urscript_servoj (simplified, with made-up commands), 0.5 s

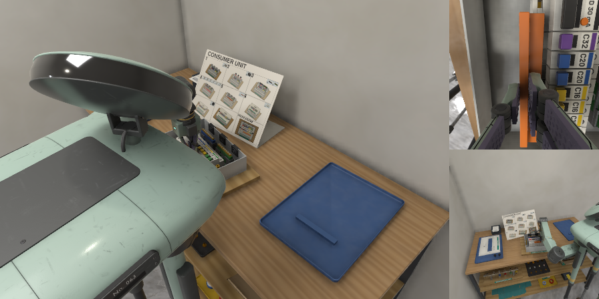R joints -110 107 68 124 64 98 -93, 488 241 105, 1 0 -100, 96 -29 0, 9. Torso joints 569. Base. Camera -88 -453 829, 57 53 -63, 65 -76 -4
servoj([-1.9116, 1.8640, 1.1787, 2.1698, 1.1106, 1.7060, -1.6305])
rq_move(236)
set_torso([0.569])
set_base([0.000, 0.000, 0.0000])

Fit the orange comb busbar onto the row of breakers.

servoj([-1.9094, 1.8421, 1.2272, 2.1953, 1.1529, 1.6744, -1.6370])
rq_move(246)
set_base([0.000, 0.000, 0.0002])
